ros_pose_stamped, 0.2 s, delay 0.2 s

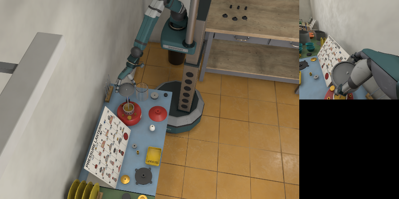R 234 643 327, -28 42 -87, 76 65 7, 96, tips 16 -9 123, 22 115 120, 3 103 128. Base. Camera -226 1664 1763, 17 -56 -81, -96 -29 0
pose: {position: {x: 0.2345, y: 0.6428, z: 0.3273}, orientation: {x: -0.395, y: -0.882, z: -0.138, w: 0.218}}
gripper: {position: 0.0960}
thumb: {thumb_x: 0.0161, thumb_y: -0.0086, thumb_z: 0.1230}
index: {index_x: 0.0220, index_y: 0.1154, index_z: 0.1200}
middle: {middle_x: 0.0026, middle_y: 0.1029, middle_z: 0.1276}
base: {forward: 0.0000, left: 0.0000, turn_left: 0.000}

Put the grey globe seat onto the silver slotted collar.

pose: {position: {x: 0.2341, y: 0.6427, z: 0.2647}, orientation: {x: -0.395, y: -0.882, z: -0.138, w: 0.218}}
gripper: {position: 0.0876}
thumb: {thumb_x: 0.0153, thumb_y: -0.0003, thumb_z: 0.1245}
index: {index_x: 0.0220, index_y: 0.1170, index_z: 0.1196}
middle: {middle_x: 0.0031, middle_y: 0.0921, middle_z: 0.1292}
